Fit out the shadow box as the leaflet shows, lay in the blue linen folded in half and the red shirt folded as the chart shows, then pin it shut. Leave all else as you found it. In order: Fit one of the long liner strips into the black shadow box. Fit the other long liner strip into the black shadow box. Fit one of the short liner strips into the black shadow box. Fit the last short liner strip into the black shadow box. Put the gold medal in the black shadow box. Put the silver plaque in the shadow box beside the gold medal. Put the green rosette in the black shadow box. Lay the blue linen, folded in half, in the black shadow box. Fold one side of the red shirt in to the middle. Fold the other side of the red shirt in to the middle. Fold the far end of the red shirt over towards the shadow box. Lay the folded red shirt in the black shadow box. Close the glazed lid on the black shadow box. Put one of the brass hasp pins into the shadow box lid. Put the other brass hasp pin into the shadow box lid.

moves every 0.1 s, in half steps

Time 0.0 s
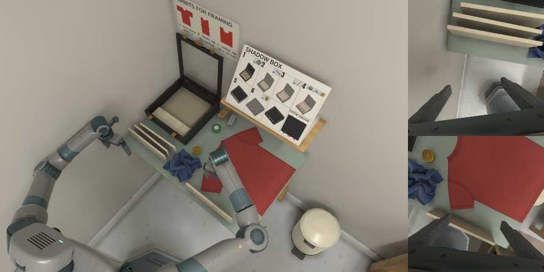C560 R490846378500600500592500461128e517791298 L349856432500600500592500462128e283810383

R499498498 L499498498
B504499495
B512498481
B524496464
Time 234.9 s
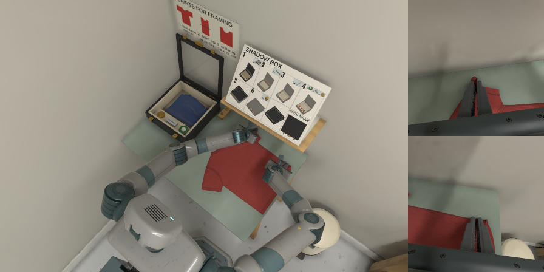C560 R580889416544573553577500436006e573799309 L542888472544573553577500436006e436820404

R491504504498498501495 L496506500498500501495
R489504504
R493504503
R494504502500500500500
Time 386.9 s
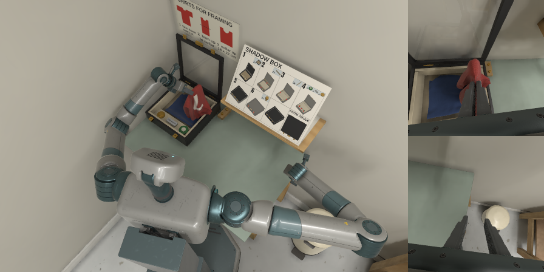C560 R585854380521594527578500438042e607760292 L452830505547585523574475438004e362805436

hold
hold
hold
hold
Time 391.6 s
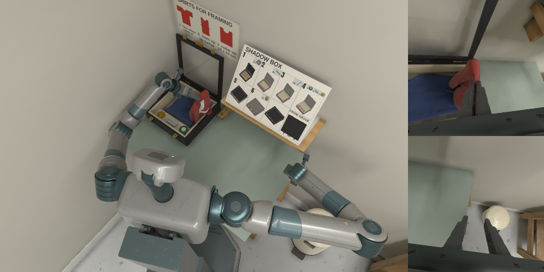C560 R585854380521594527578500438042e607760292 L461833497555582516572463441004e365811434

L466504524
L464502524501500502500
L464502524501500504500
L465502526
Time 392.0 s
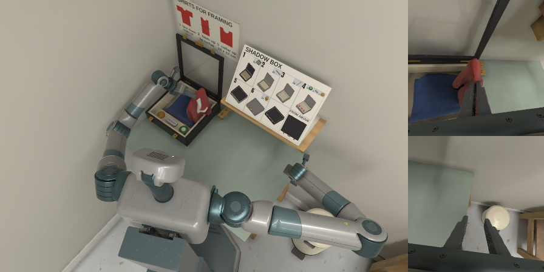C560 R585854380521594527578500438042e607760292 L455834502554582517572465440004e362809434

L465504526503500503500
L463504527
L461506528503500501500
L461508528503500501500
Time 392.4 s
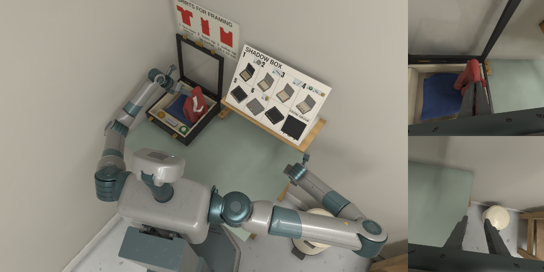C560 R585854380521594527578500438042e607760292 L450835507553583518572467440004e360808434

L463510527503500503500
L463510527
L465512526503500503500
L464512524
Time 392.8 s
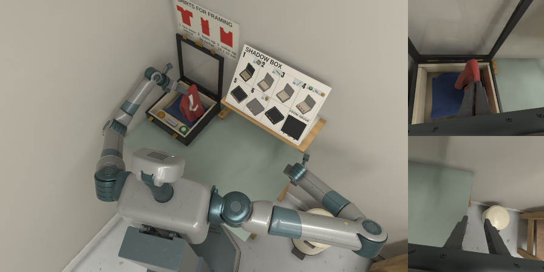C560 R585854380521594527578500438042e607760292 L444838512552583519573469439004e359807435

L466516524503500503500
L466516524
L467520521
L469522520503500501500
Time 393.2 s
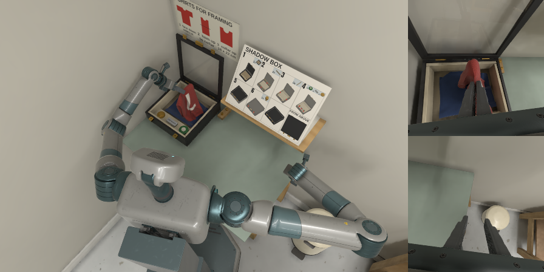C560 R585854380521594527578500438042e607760292 L438841516551584520573471439004e358806435

L472524517
L474524516
L476522516501500502500
L476522516
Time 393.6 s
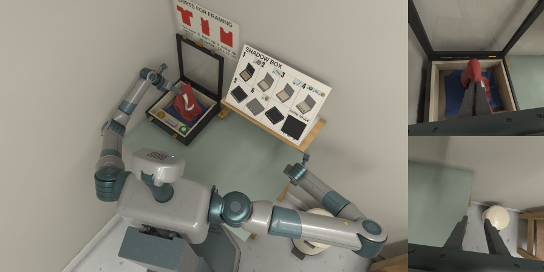C560 R585854380521594527578500438042e607760292 L434845520550584521573471438004e357807434

L480520514501500504500
L480520514
L481518512503500501500
L483516511
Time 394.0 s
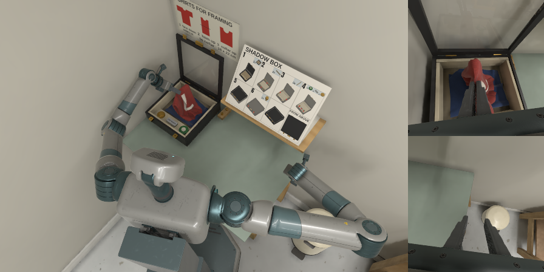C560 R585854380521594527578500438042e607760292 L431849522549585521574473438004e357807434

L487510505
L493504503
hold
hold
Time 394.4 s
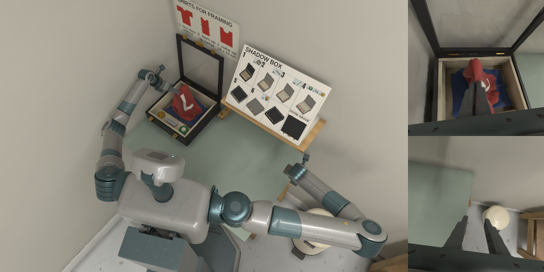C560 R585854380521594527578500438042e607760292 L429851524549585522574473438004e357807434

hold
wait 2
L500490496
L503480492501500502500
L507472489503500503500
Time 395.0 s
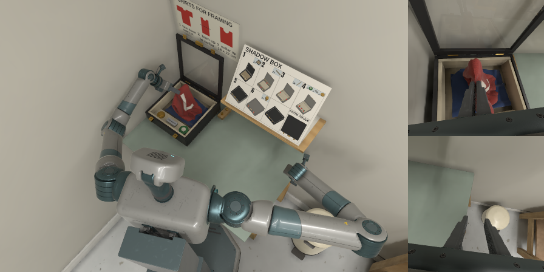C560 R585854380521594527578500438042e607760292 L430849523548585522574474438004e357807434

L508466486
L510462486503500503500
L511456485503500503500
L513454482503500503500
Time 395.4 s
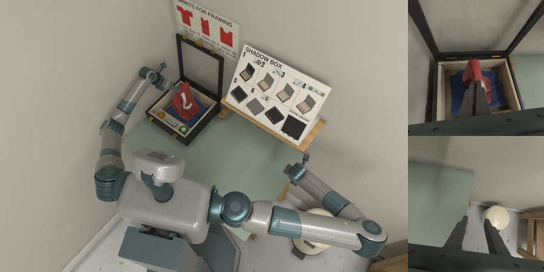C560 R585854380521594527578500438042e607760292 L432843521546585524575477438004e356805435

L513452482504500505500
L514448480
L515444477504500505500e498476511
L516444475504502505500
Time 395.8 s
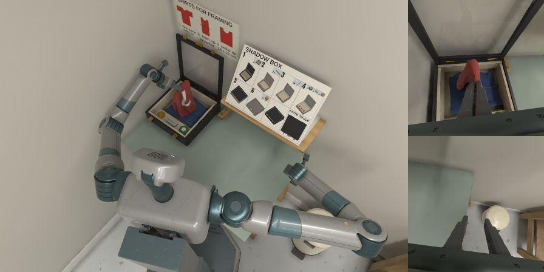C560 R585854380521594527578500438042e607760292 L435834517544586526576481437004e355803436

L515444473505502507500
L515444471505502507500
L515444471505500507500
L516446468504500505500
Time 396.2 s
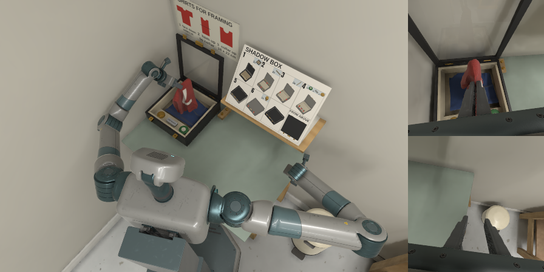C560 R585854380521594527578500438042e607760292 L438824513540587529576486437004e355799437

L518448468504500505500
L517450466504500505500
L516454464504500505500
L516460462504500505500
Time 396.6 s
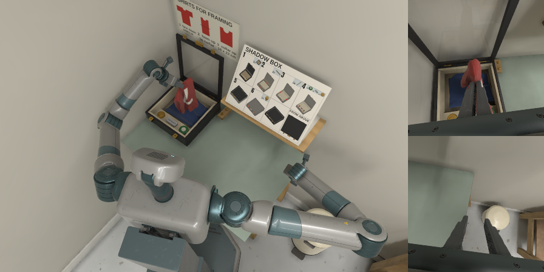C560 R585854380521594527578500438042e607760292 L441816507538587531577490437004e356796439

L517464461504500505500
L517470459
L515474460503502503500
L514476463503502503500
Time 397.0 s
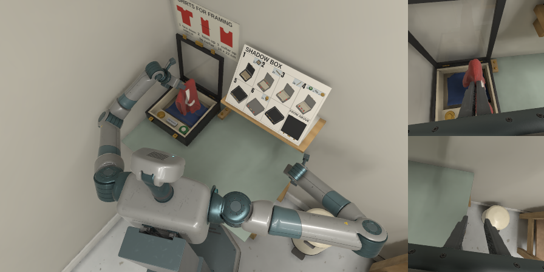C560 R585854380521594527578500438042e607760292 L444811500536587533577493436004e357795440

L511478466
L510482470501500502500
L508486476501500502500
L504490483
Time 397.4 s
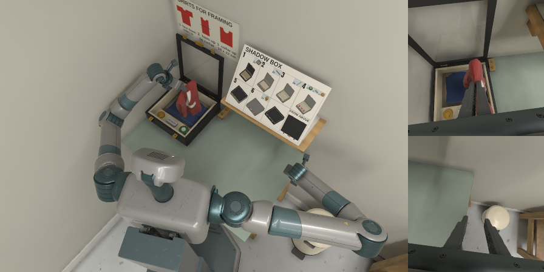C560 R585854380521594527578500438042e607760292 L446809496534588534577494436004e358794440

hold
hold
hold
hold
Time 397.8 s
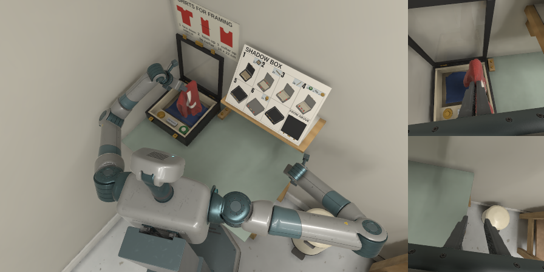C560 R585854380521594527578500438042e607760292 L446808495534588533577494436004e358794441

hold
hold
hold
hold
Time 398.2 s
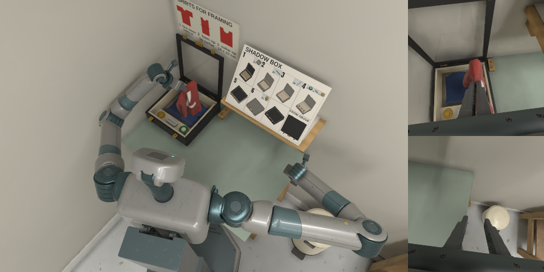C560 R585854380521594527578500438042e607760292 L446808495534588533577495436004e358794441

hold
L510498488
L524500474499500498500
L536500465
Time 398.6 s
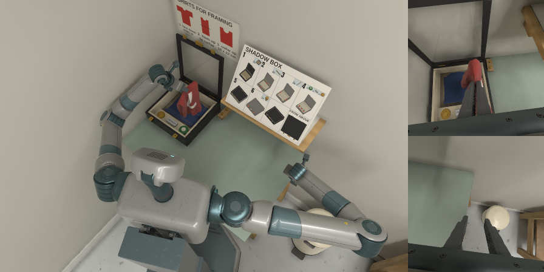C560 R585854380521594527578500438042e607760292 L449808493535588533577494436004e360794441

L537500462499500496500
L537500462497500497500
L539500462496500495500
L539500462496500495500
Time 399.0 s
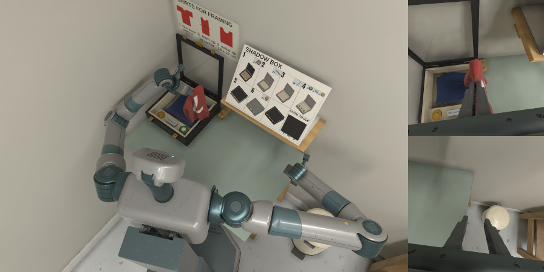C560 R585854380521594527578500437042e607760292 L456809486536588532577491436004e364796441

L540500459496500495500
L542500458496500495500
L542502458
L542502458499500496500
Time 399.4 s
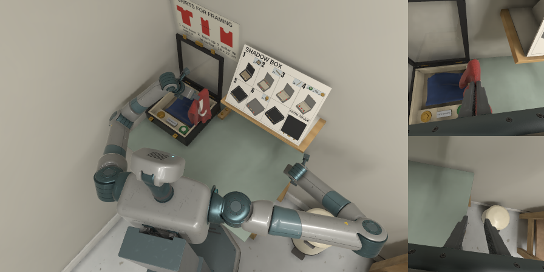C560 R585854380521594527578500438042e607760292 L464809479538587530576488437004e370798441

L540506459496500495500
L538510460
L535518463496502495500
L532528466498500494500
